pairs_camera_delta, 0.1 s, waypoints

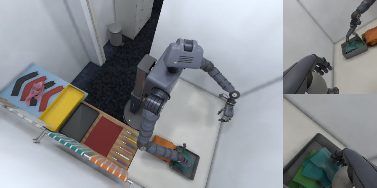R 371 588 1127, -8 39 92, 88 45 -11, 72, tips 15 3 124, 21 90 125, 4 90 125, -12 91 121, -28 92 108. L 684 200 1102, -18 60 78, 17 -76 63, 48, tips 15 -16 124, 21 -79 125, 4 -78 125, -13 -79 121, -28 -81 109. Base. Camera 2085, 12 -37 -92

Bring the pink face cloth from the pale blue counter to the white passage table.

R: position x=+4 y=-9 z=-25 rotation rx=-0.2 ry=+0.4 rz=-0.2 grip=+1 thumb thumb_x=+0 thumb_y=+0 thumb_z=+0 index index_x=+0 index_y=+0 index_z=+0 middle middle_x=+0 middle_y=+0 middle_z=+0 ring ring_x=+0 ring_y=+1 ring_z=+0 | L: position x=+0 y=+0 z=+0 thumb thumb_x=+1 thumb_y=+0 thumb_z=+0 index index_x=+0 index_y=-1 index_z=+0 middle middle_x=+1 middle_y=-1 middle_z=+1 ring ring_x=+0 ring_y=+0 ring_z=+0 little little_x=+0 little_y=+1 little_z=+0 | base forward=+0 left=+0 turn_left=+0.0
